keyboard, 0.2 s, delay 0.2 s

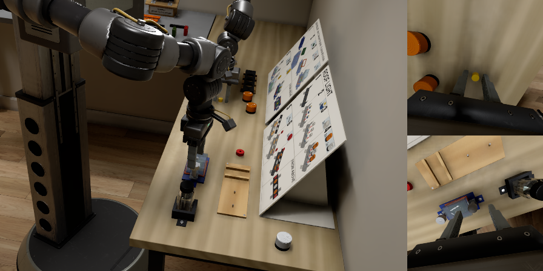R 44 689 962, 0 100 0, -30 0 -95, 59. L 135 760 1441, 1 100 0, -99 1 15, 32. Base. Camera 773, 5 54 84, 100 -9 0

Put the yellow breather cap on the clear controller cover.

R> a3 r7 s44
